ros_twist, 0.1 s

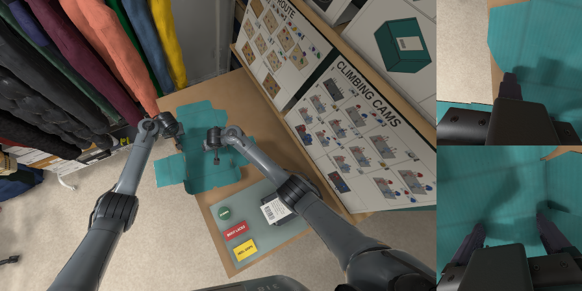R 533 -35 17, 20 2 -98, 12 -99 0, 89. L 611 144 44, 18 2 -98, 11 -99 0, 0. Base. Head -9 69. Camera 216 -8 855, 36 -5 -93, -15 -99 0

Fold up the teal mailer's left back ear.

right_twist: {linear: {x: 0.000, y: 0.000, z: 0.000}, angular: {x: 0.00, y: 0.00, z: 0.00}}
right_gripper: {position: 0.090}
left_twist: {linear: {x: -0.048, y: -0.006, z: 0.050}, angular: {x: 0.00, y: 0.07, z: 0.00}}
left_gripper: {position: 0.000}
cmd_vel: {linear: {x: 0.000, y: 0.000}, angular: {z: 0.00}}
head: {pan: 0.00, tilt: 0.00}
